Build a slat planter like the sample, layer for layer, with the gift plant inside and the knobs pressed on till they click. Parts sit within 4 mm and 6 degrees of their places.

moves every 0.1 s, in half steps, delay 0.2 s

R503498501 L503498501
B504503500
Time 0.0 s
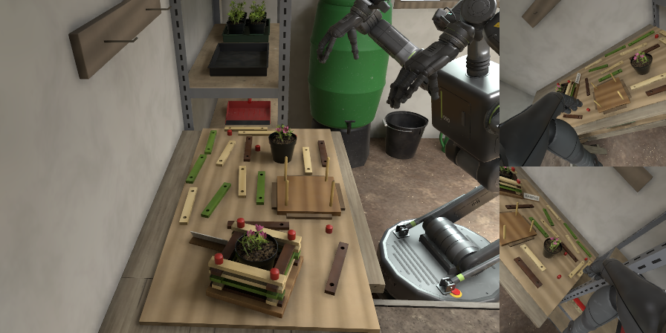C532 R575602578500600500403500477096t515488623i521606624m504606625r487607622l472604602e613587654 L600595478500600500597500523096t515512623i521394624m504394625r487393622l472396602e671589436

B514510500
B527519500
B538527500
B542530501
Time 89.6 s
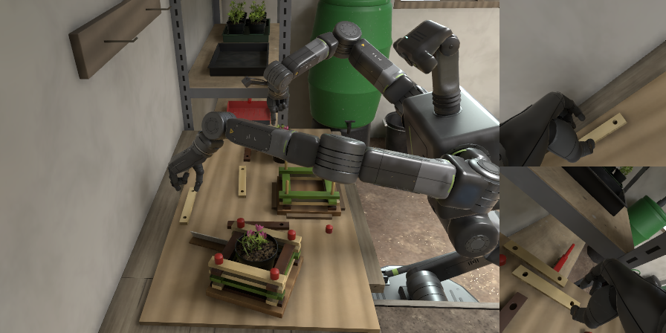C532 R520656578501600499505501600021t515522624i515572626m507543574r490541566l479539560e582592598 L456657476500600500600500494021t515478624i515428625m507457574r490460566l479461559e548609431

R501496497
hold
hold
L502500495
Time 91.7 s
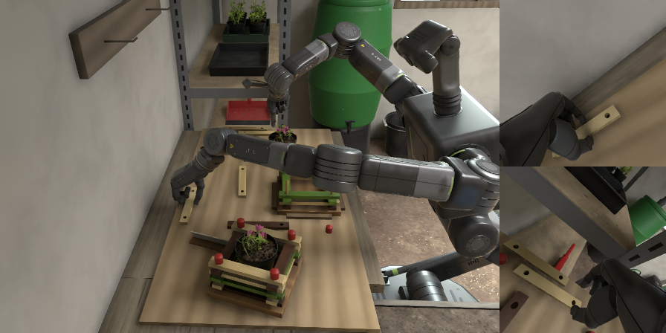C532 R520657578500600499505501600021t515522624i515572626m507543574r490541566l479539560e582592598 L456668475500600500600500495015t515473624i515432625m506456574r490460566l478461560e547614429

Lt500494500
L504500499t500494500i501507500
L506504498t500496498i501507498m500500499
Lt501490496i502513495m500500497r500500497l501500498
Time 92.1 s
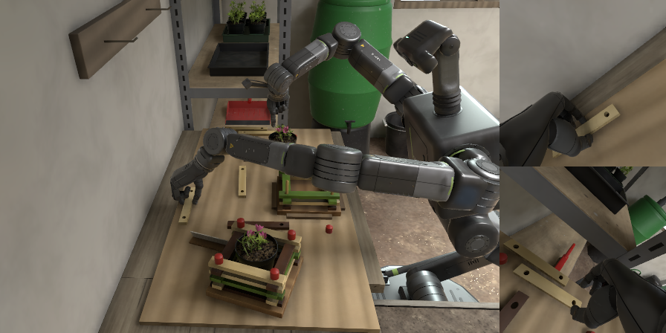C532 R520657578501600499505501600021t515522624i515572626m507543574r490541566l479539560e582592598 L456668475500600500600500495009t515470625i515435626m507456574r490460566l478461560e547614429

Lt502484494i503519493
Lm500500497r500500497l501500497
L504502499m500500497r500500497l501500497
Lm500500497
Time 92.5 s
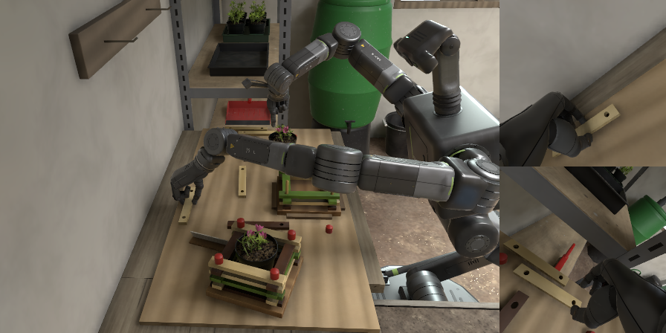C532 R520657578500600499505501600021t515522624i515572626m507543574r490541566l479539560e582592598 L456668475499600500600501495007t515468624i515436626m507456573r490460565l479461559e547614429

Lm500500497r500500497l500500498
Lm500500497r500500497l500500498
L506498498
L513476500m500500497r500499497l500499498e504482501
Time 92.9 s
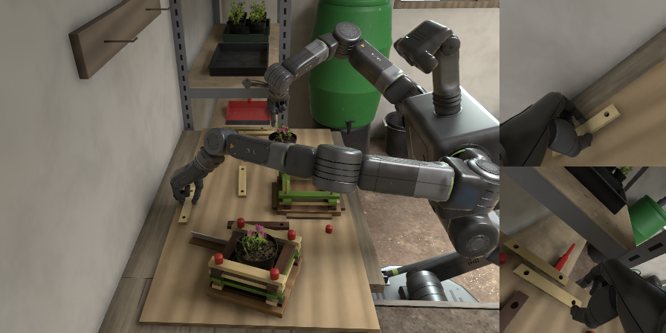C532 R520657578500600499505501600021t515522624i515572626m507543574r490541566l479539560e582592598 L456668475499600500600501495007t515468624i515436625m507456568r490460560l479461555e547614429

L523450500e507466491
L550436504m500500497l500499498e516448467
L579446508e521440452
L594454507m500499498r500499499l500499499e525440451
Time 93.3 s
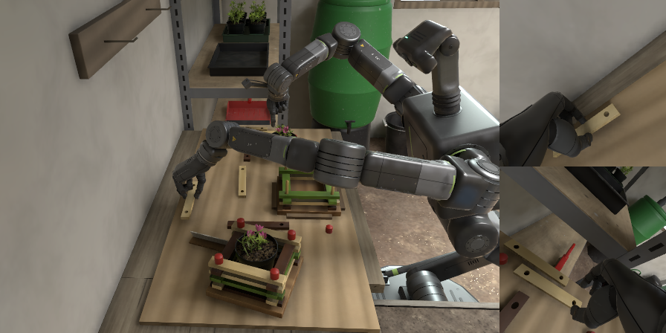C532 R520657578500600499505501600021t515522624i515572626m507543574r490541566l479539560e582592598 L459662476500600500600500495007t515468624i515437625m507456565r490459557l479460552e548610428

L596460508e529446456
L597460510501500497500e531450461
L597462510r499498499l500499500e531454468
L595458511e531456474
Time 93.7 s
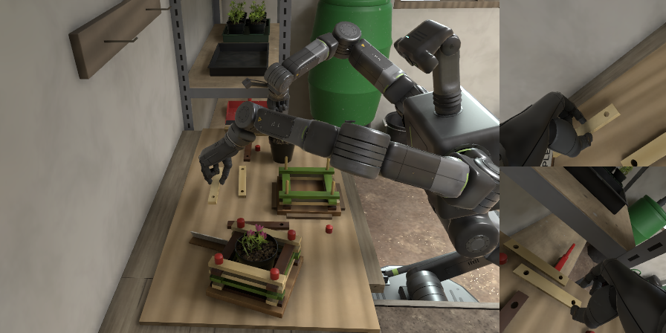C532 R520657578500600499505501600021t515522624i515572626m507543574r490541566l479539560e582592598 L479653478499600500600501495007t515468624i515437625m507455562r490458556l478459551e554596417

L598460512e531460479
L598460512e532460482
L597460510e533462484
L595460511e532464489
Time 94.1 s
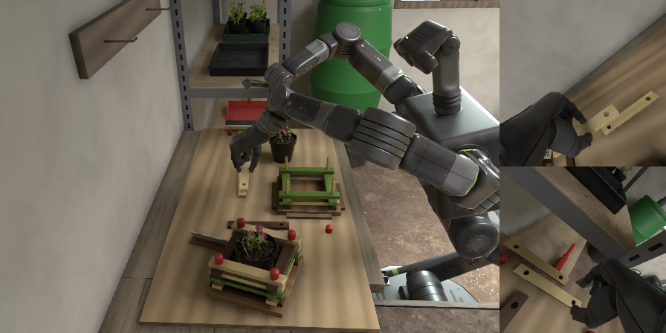C532 R520657578500600499505501600021t515522624i515572626m507543574r490541566l479539560e582593598 L499644481500600500600500495007t515468624i515437625m507455562r489457556l478458551e561586410

L593462512e531466491
L582466509e526472495
L564472507e520478497
L535484503
